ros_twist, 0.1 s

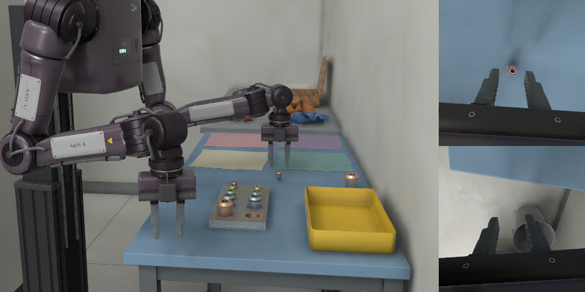R 342 -301 75, 0 1 -100, 93 37 0, 35. L 469 345 56, 1 0 -100, 98 17 1, 34. Base. Camera 698 -1256 493, -25 94 -23, 97 25 0

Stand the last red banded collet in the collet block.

right_twist: {linear: {x: 0.000, y: 0.000, z: 0.000}, angular: {x: 0.00, y: 0.00, z: 0.00}}
right_gripper: {position: 0.035}
left_twist: {linear: {x: 0.000, y: -0.008, z: -0.071}, angular: {x: 0.00, y: 0.01, z: -0.09}}
left_gripper: {position: 0.034}
cmd_vel: {linear: {x: 0.000, y: 0.000}, angular: {z: 0.00}}
